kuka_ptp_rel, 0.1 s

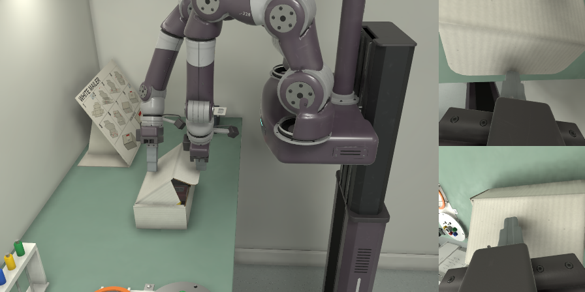R joints -14 49 28 81 58 29 -40, 469 7 979, 0 43 -90, 1 -90 -43, 0. L joints -18 17 53 107 109 19 -89, 319 32 1005, 6 -34 -94, 0 -94 34, 0. Torso joints 886. Base. Camera 178 1079 1650, 7 -87 -48, -100 -7 -2

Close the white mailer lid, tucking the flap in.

R: PTP_REL {A1 -0.04, A2 0.07, A3 0.11, A4 -0.07, A5 0.17, A6 -0.06, A7 -0.16}
L: PTP_REL {A1 -0.18, A2 -0.69, A3 4.61, A4 -4.14, A5 3.47, A6 -0.07, A7 -3.25}
L: GRIP(0.1)
